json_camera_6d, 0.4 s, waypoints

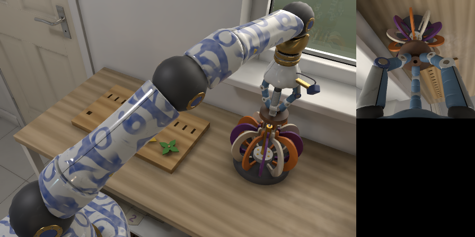R 260 -30 879, 2 74 68, -100 8 -5, 19, tips 0 -18 146, 16 9 146, -14 9 146. Base. Camera 816, -2 -73 -68
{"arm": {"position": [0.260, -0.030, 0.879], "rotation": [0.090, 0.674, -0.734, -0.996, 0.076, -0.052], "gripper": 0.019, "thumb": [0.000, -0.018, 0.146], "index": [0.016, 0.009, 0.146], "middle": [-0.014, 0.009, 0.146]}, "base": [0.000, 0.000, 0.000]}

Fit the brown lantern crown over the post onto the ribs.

{"arm": {"position": [0.256, -0.026, 0.888], "rotation": [0.089, 0.657, -0.748, -0.995, 0.096, -0.034], "gripper": 0.005, "thumb": [0.000, -0.003, 0.139], "index": [-0.003, -0.003, 0.134], "middle": [0.005, -0.002, 0.134]}, "base": [0.000, 0.000, 0.000]}
